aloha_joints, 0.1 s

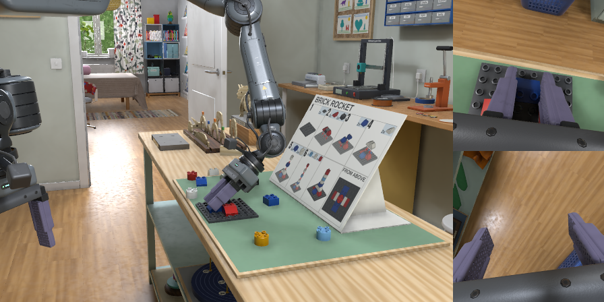R joints 20 -2 8 76 44 -92 116, 532 -311 933, 7 10 -99, 22 -97 -8, 94. L joints 64 33 -137 60 -10 51 -158, 379 221 839, -33 -67 -67, -89 45 -1, 30. Torso joints 610. Base. Camera 1183 -525 1235, -69 68 -23, 70 71 0
[1.119, 0.573, -2.386, 1.055, -0.171, 0.890, -2.754, 0.32, 0.349, -0.036, 0.138, 1.319, 0.773, -1.614, 2.028, 1.00, 0.610, 0.000, 0.000, 0.000]

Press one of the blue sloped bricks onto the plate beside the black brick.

[1.114, 0.569, -2.384, 1.046, -0.170, 0.895, -2.753, 0.47, 0.349, -0.035, 0.138, 1.320, 0.773, -1.614, 2.028, 1.00, 0.610, 0.000, 0.000, 0.000]
